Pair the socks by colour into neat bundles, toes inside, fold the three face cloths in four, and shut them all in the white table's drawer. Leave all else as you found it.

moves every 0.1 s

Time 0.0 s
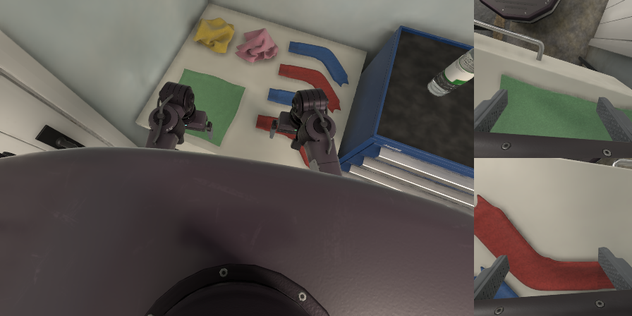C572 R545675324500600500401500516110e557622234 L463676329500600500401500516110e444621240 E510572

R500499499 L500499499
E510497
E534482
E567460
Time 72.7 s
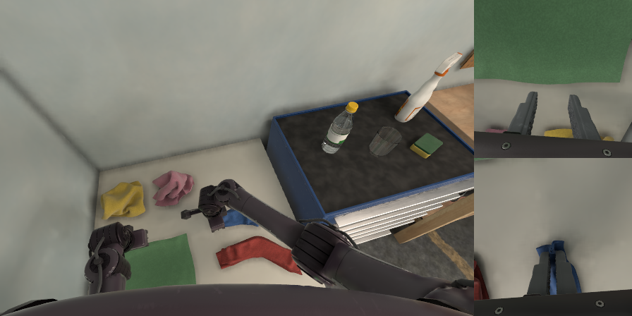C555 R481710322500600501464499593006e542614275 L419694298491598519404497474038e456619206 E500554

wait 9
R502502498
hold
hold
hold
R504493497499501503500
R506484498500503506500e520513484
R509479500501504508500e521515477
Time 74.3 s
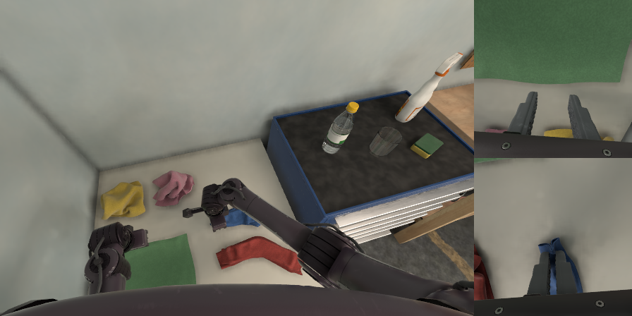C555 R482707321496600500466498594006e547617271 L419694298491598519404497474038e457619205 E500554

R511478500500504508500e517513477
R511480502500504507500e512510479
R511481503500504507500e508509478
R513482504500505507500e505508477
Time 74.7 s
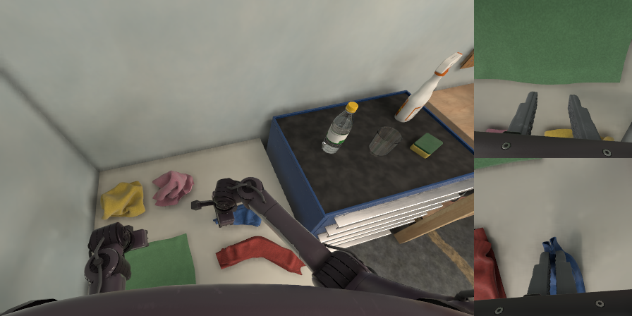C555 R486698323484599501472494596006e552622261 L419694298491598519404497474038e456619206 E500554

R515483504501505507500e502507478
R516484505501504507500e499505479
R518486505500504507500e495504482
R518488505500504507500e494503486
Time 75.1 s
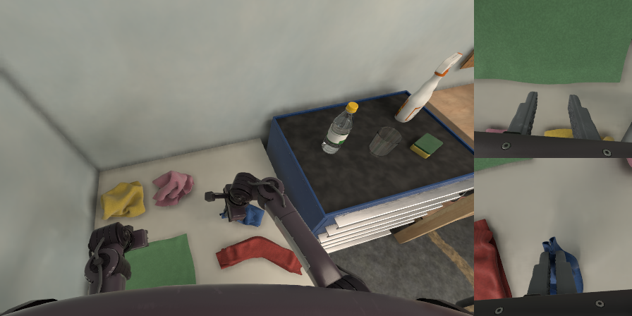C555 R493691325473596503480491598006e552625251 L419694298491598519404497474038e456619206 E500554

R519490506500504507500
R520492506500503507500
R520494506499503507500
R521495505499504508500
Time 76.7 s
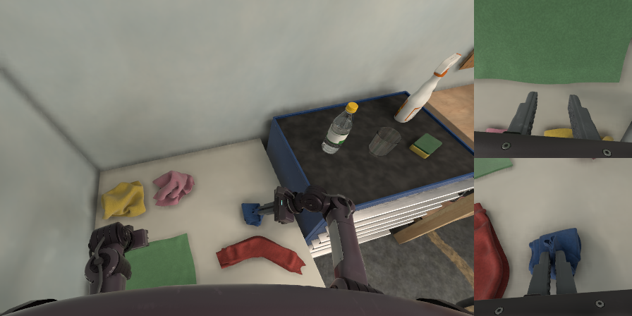C555 R523696331430571511508493599006e559625255 L420694299492598519404497473038e458620208 E500554

R503502496498500498500 L504499504
hold
R503503490497499497500 L509500504
hold
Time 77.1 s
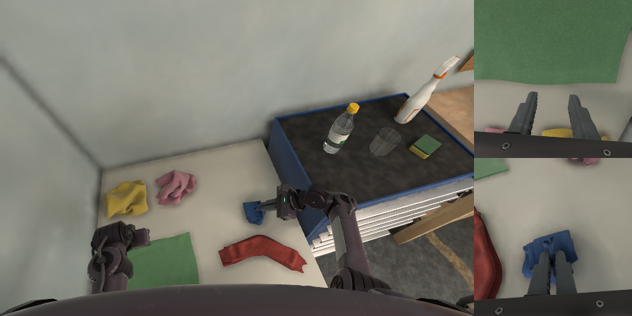C554 R525696335428569512508491599006e563624260 L422694301492598519404497474038e458620209 E500554

R500506487495500496500
R502504503499500500500 B500500500
hold
hold
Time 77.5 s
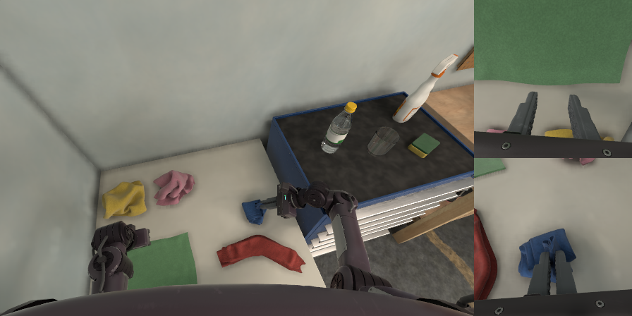C554 R524696336428569513508490599006e561624260 L420694300491598519404497474038e456620209 E500554

R501499503500500500500 B500500500
R501496503
R501493503
R500492499
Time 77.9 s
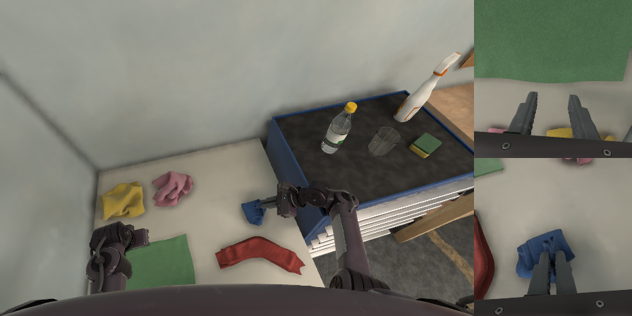C555 R523694334428569513508490599006e558624255 L419694298491598519404496474038e455619205 E500554

R499494496500500500500 L498499496
hold
hold
R500501500
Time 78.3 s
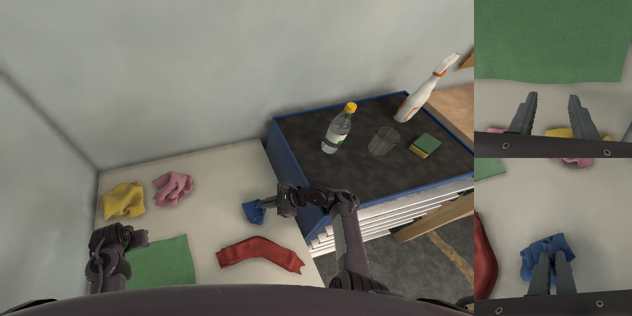C555 R523693334428569513508490599006e558624256 L419694298491598519404497473038e456619206 E500554

R501500500
R500498499499499496500
R498497498498499492500
R497497497498498490500
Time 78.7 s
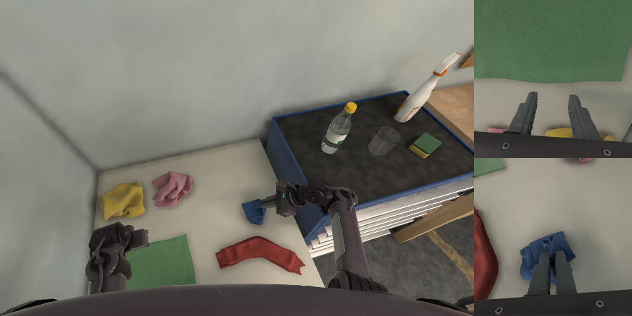C555 R523692334433573511506491599006e557624254 L419694298491598519404496474038e456619205 E500554

R498498497498498489500
R498499498498498489500
R499500498497498490500
R500501498497499490500
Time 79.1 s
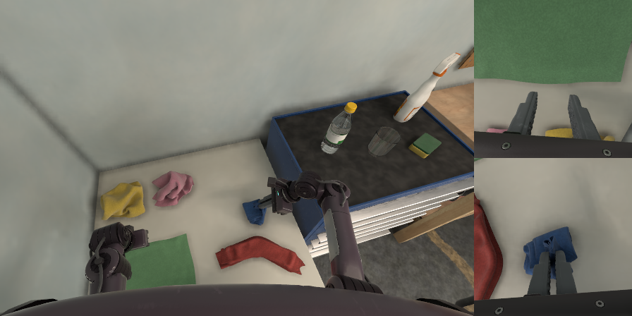C555 R522692333445583506502494600006e555625254 L419694298491598519404497474038e456619206 E500554

R500501498498500489500
R501502497499501489500
R502503497500502489500
R502504497500502489500
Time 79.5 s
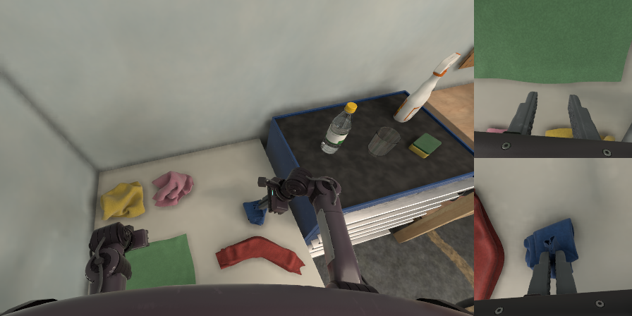C555 R523693333460591505503496600006e555625251 L419694298491598519404497474038e456619206 E500554

R502505496500502489500
R502505495500502489500
R503506495500502489500
R502504496500502493500
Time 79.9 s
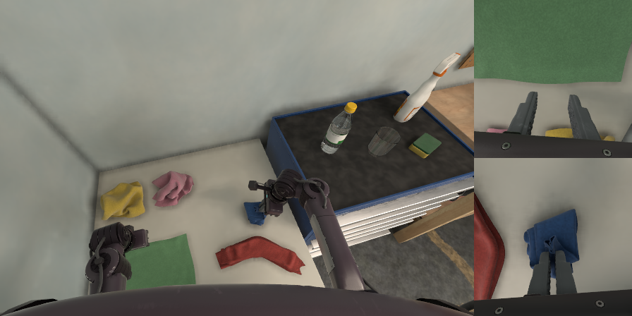C555 R523696331476597505505496600006e559626248 L419694298491598519404497474038e456619206 E500554

hold
hold
hold
hold
R501505498500501499500
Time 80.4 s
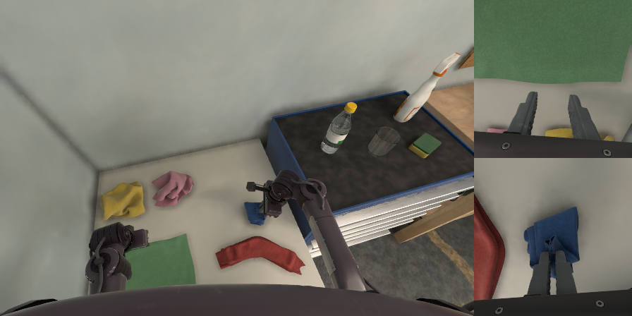C555 R524696331478597506506496600006e559626247 L419694298491598519404497474038e456619206 E500554

R503511497500501498500
R504513496500501498500
R504512496500502498500
R503512496500502498500
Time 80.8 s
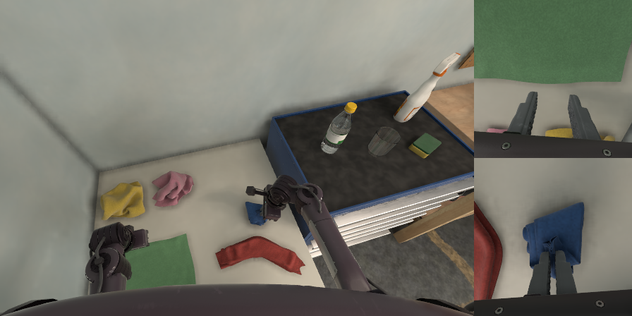C555 R525702329481598506508496600006e562626247 L419694298491598519404496474038e456619206 E500554

R503512496500501497500
R502507497
hold
hold
R502500499500500500509
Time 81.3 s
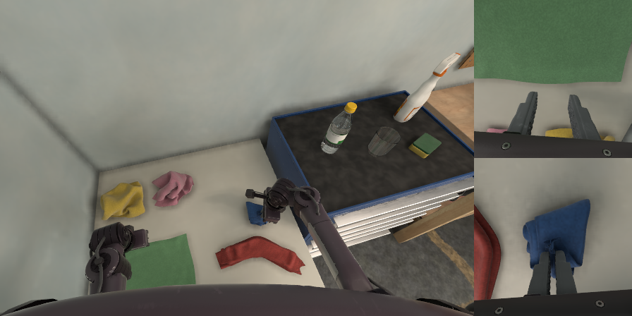C555 R526705329484598506508496600006e564626247 L419694298491598519404497474038e456619206 E500554

R504500499500500500524
R504499499
R503499499500500500534
R502499499
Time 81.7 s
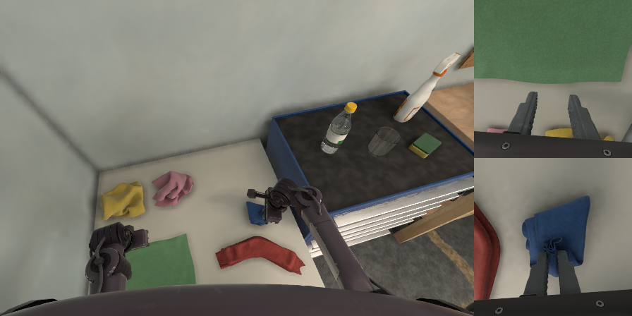C555 R527705329484598506508496600018e564626247 L419694298491598519404496474038e456619206 E500554

R502499499
R501495499501500499500
R501491498501499498500
R501486498e493501495
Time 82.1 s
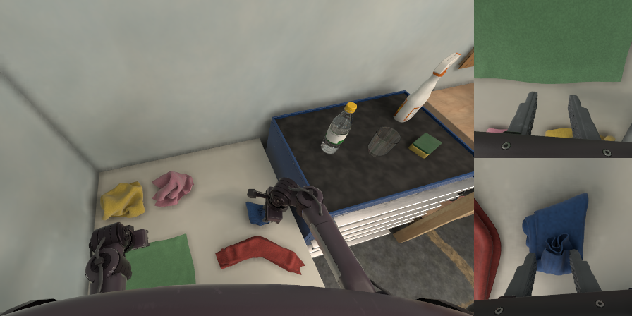C555 R527703328485599506508495600040e564626246 L419694298491598519404496474038e456619206 E500554

R502483498500499499500e490502494
R501480498500498498500
R501480498
R500487499
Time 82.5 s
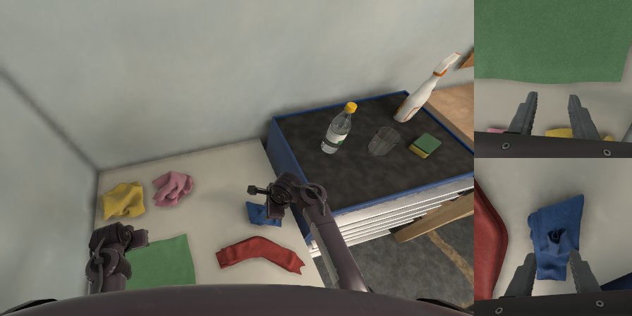C555 R528694328487599506505495600040e560626243 L419694298491598519404497474038e456619206 E500554

hold
hold
hold
R504500491500493498500
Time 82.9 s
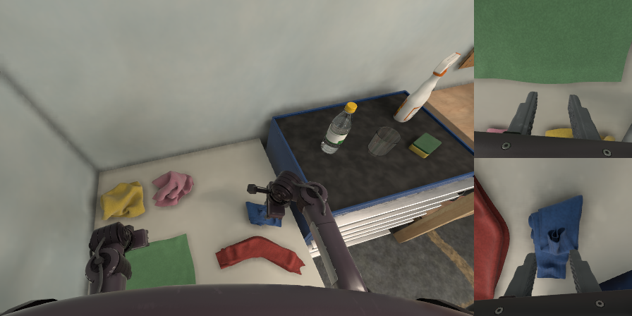C555 R528694328487599506504495600040e560626243 L419694298491598519404496474038e456619206 E500554

R508501484501487497500
R509502481502485497500
R509502481501485496500
R509502482501486496500
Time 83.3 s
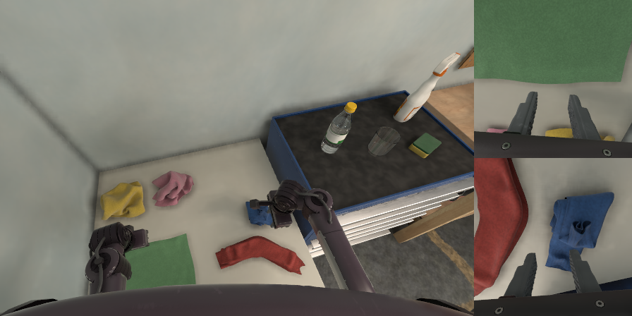C555 R532694320492600505481493598040e565626239 L419694298491598519404496474038e456619206 E500554

R508502482501486497500
R508502482501485497500
R509502481501485496500e521496494
R509502481501485496500
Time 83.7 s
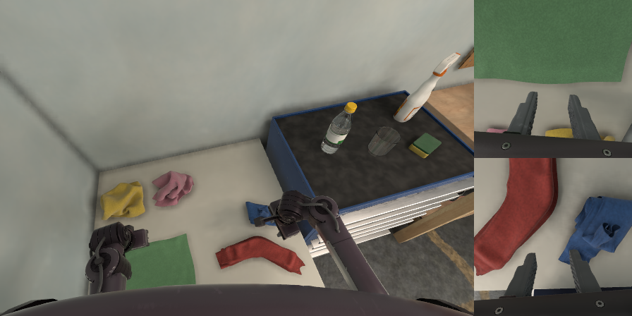C555 R536696312496600506459493591040e573625235 L419694298491598519404497474038e456620206 E500554

R509502482501485497497
R509502482501486497500
R509502482501486497497
R508502482501485497497
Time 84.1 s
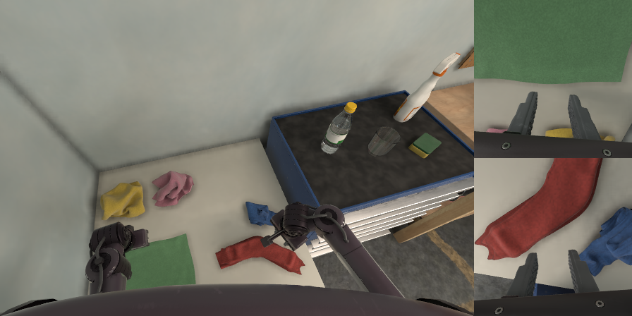C555 R540697305500600507439494579037e582622232 L419694298491598519404496474038e456620206 E500554

R508502483502485496500
R508502482502485496500
R509502482501486497500
R508502482501486497500
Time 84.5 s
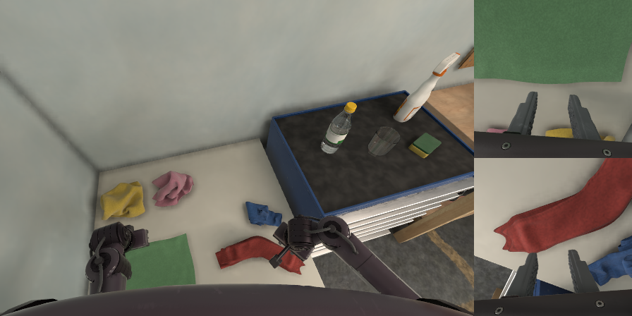C555 R543698297503599510423496564037e594617231 L419694298491598519404496474038e456620206 E500554

R508502482501485496500
R508501483501485496500
R508501484501487497500
R505501489501492498500
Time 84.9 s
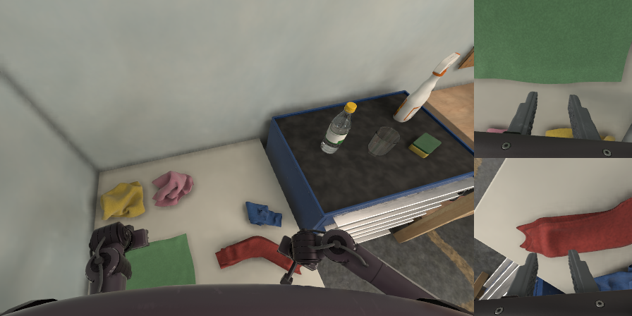C555 R547698290506599512411500546037e604610232 L419694299491598519404496474038e456620206 E500554

hold
hold
hold
hold
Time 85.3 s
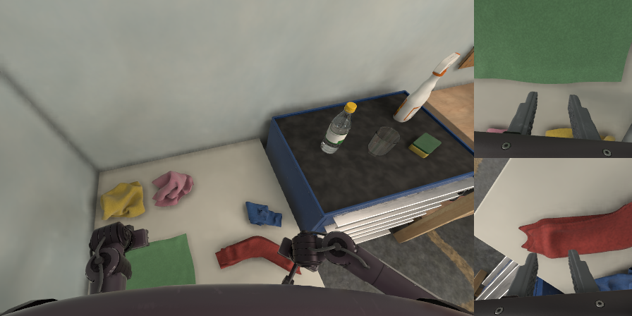C555 R547698290506599512411500545037e605609232 L419694299491598519404496474038e456620206 E500554

R502508497e504497505
R504516495500500500497
R505518495
R505517495
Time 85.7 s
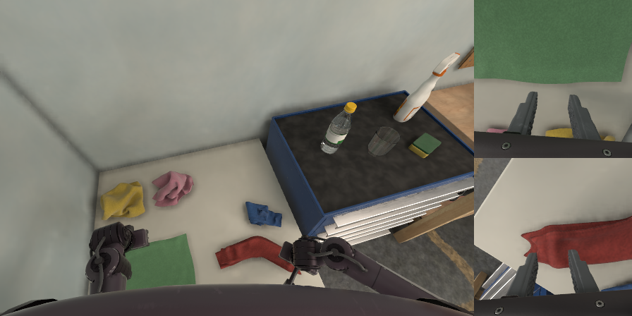C555 R549705288506599512411500545035e606608234 L419694298491598519404496474038e455620206 E500554

R505517495
R504516495
R503510496
hold
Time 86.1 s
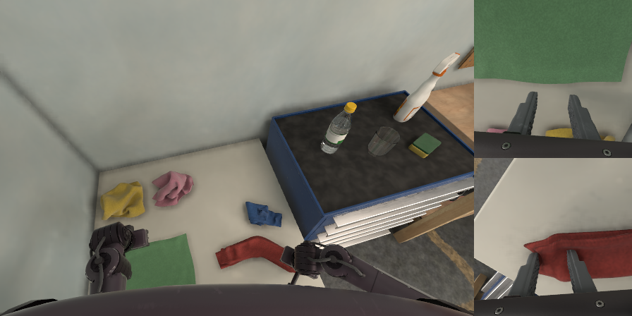C555 R550711287506599512411500545034e606608235 L419694299491598519404496474038e456620206 E500554

R500500499500500500497
R500500499500500500508
hold
hold
R500501499
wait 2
R500501499
R500502499
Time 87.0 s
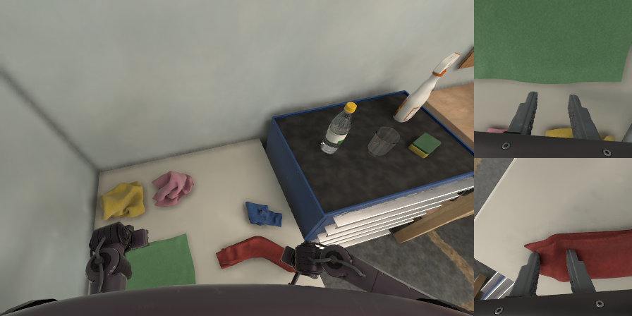C555 R550711287506599512411500545032e606608235 L419694299491598519404496474038e456620206 E500554

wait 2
R499502500500500500493
R498502500
R497501500500500500490
R497502501
R497502501500500499490
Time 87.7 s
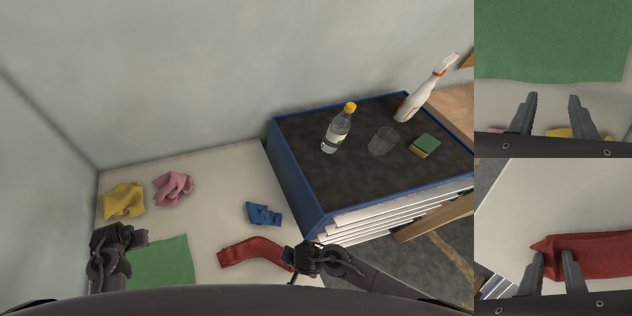C555 R550711288506599512411499545022e606609235 L419694299491598519404496474038e456620206 E500554

R497501501
R497502500500500500496
R497502500
R497502500500500500497
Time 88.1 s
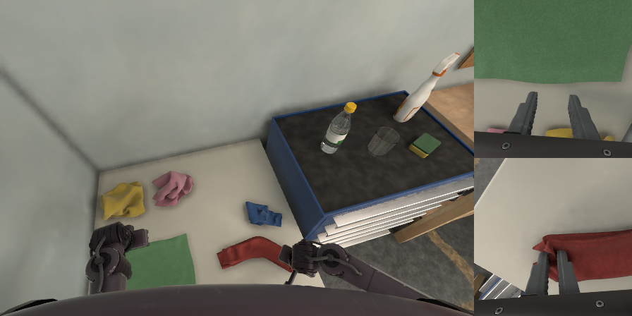C555 R548711288506599513411500545010e605609236 L419694299491598519404496474038e455620206 E500554

R497502501
R498502500
hold
hold
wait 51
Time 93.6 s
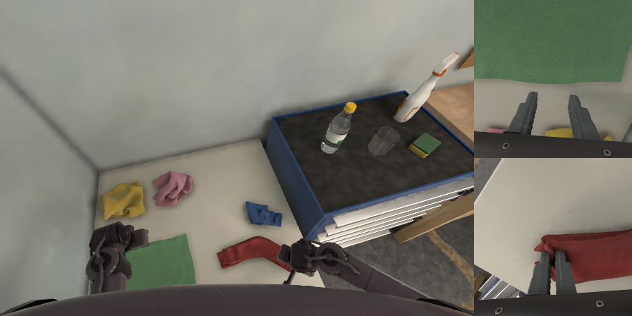C555 R548711289506599512411500545006e604610236 L419694299491598519404496474038e455620207 E500554

R496493500500499500500
R494485501500498500500
R492481502500497500495
R491482502500497500500
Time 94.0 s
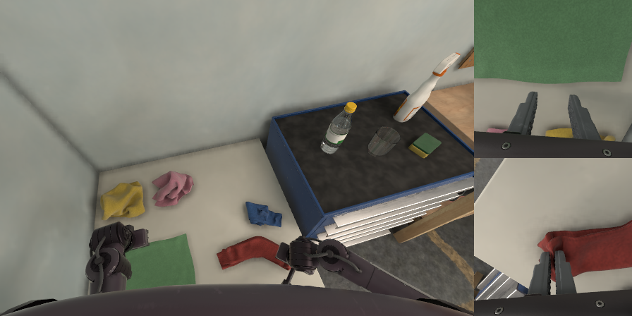C555 R546706289506599512410500543005e604610235 L419694298491598519404496474038e456620206 E500554

R489483504500497500500
R487485506500497500500
R486487507500497500500
R485489508500497500500
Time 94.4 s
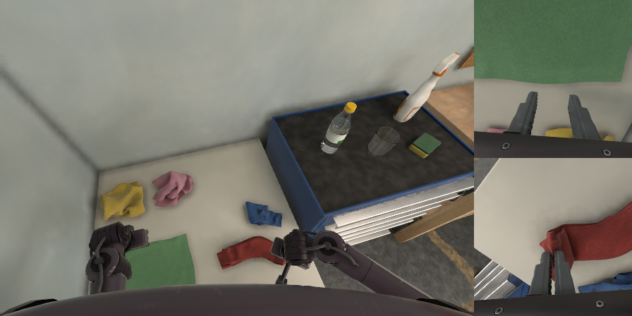C555 R540699292505599513408500538004e601612235 L419694299491598519404496474038e456620206 E500554

R483491508500497500500
R483493508500497499500
R482496507500497499500
R481498506500497500500
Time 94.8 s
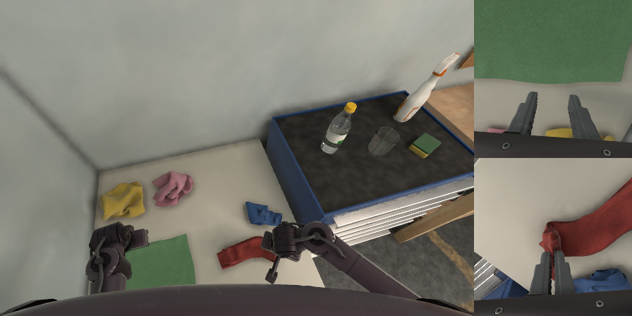C555 R533696295505599513406500534004e594617236 L419694298491598519404496474038e456620206 E500554

R480501505501497500500
R481504503501497500500
R482507503500496501500
R484510503500496501500
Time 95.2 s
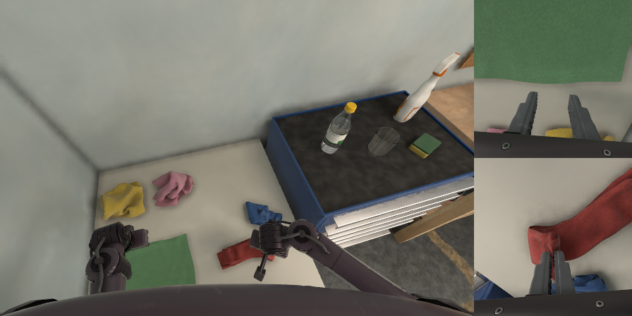C555 R525698297504599513404500529004e590619241 L419694298491598519404496474038e456620206 E500554

R487513502500496500500e494501518
R490516502500496500500
R492518501500497500500
R494517500500497500500
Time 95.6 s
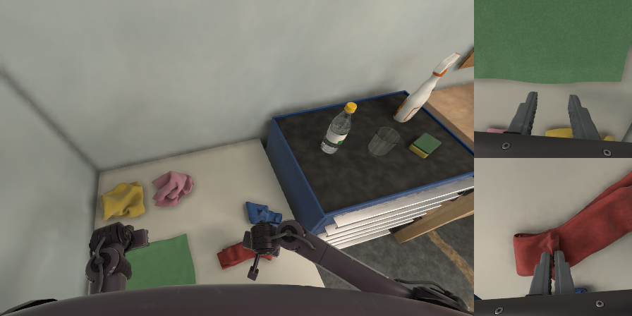C555 R520705298504599513403500524004e587619248 L419694298491598519404496474038e456620206 E500554

R498510500
hold
hold
hold
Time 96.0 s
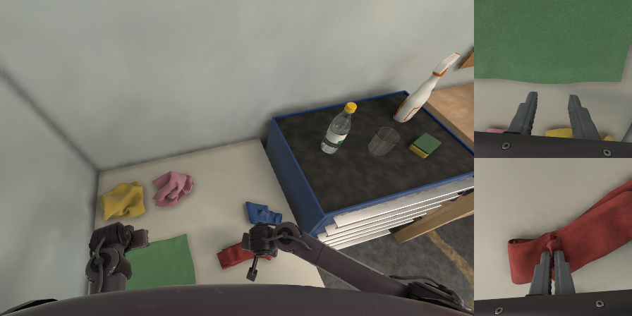C555 R519708299503599513403500523004e587619249 L419694298491598519404496474038e456620206 E500554

R496500500500499500517
R491499501500499500527
R489499502
R489499502500500500528
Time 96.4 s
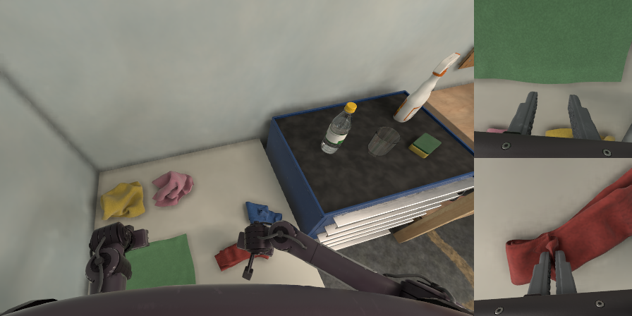C555 R516708300503599513402500522013e584620250 L419694298491598519404496474038e456620206 E500554

R489499501
R489499501500500500514
R489500502
R490500502
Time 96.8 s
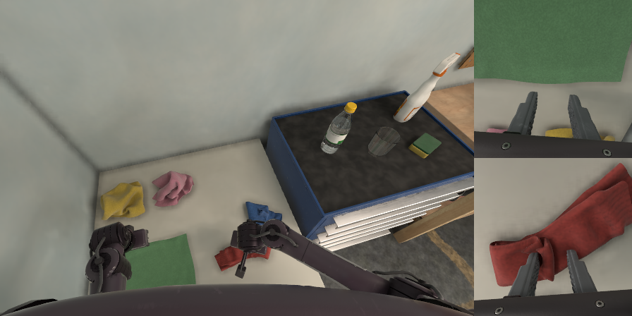C555 R511708301503599513402500522034e580621252 L419694298491598519404496474038e456620206 E500554

R491499501
R493499501
R495498500
R497496500
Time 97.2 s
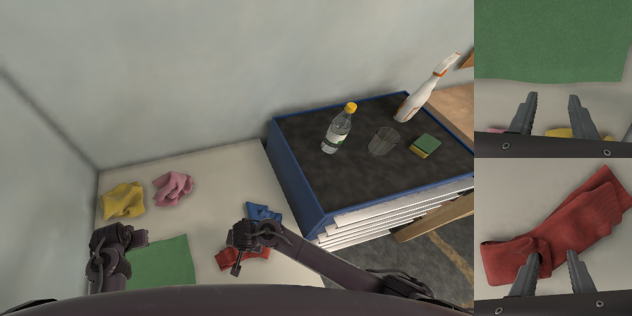C555 R508707301503599513402500522034e578622253 L419694298491598519404497474038e456620206 E500554

R498492500
R498489500
R499487499
R499487499
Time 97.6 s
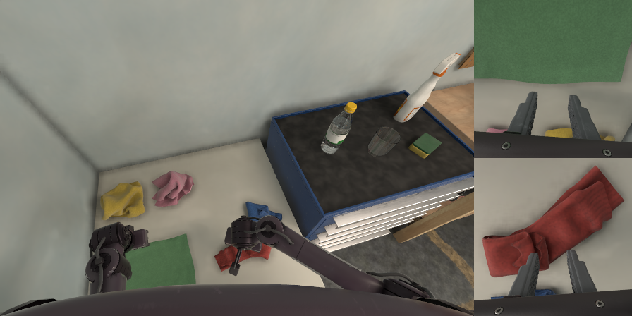C555 R507703301503599513402500522034e577623251 L419694298491598519404497474038e456619206 E500554

R500492499
hold
hold
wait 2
R494499496501494500500
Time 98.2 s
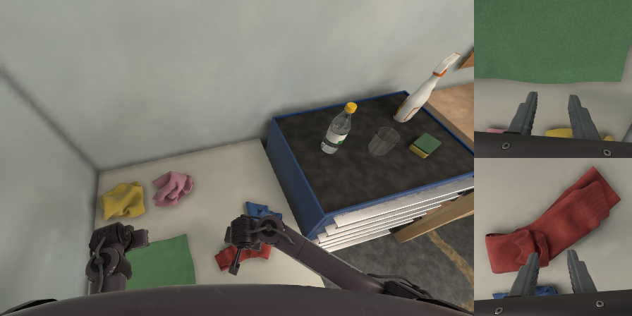C555 R507701301503599513402500521034e577623250 L419694298491598519404497474038e456620206 E500554

R488498492501488500500
R486497491500485500500
R485497491500485501500e496499510
R486497491500485501500
